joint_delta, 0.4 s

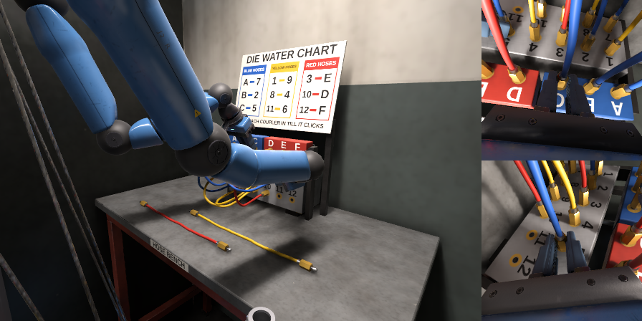R joints -1 22 60 65 -63 -12, 644 -23 130, 38 82 -43, -8 49 87, 18. L joints -19 15 103 -17 -83 25, 616 95 226, 62 10 -78, -16 99 0, 18. Torso joints 819. Base. Camera 23 -603 384, 60 76 -22, 79 -62 1

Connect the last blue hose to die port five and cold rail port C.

R497510482504518493482 L508516474504513496482 B500500501
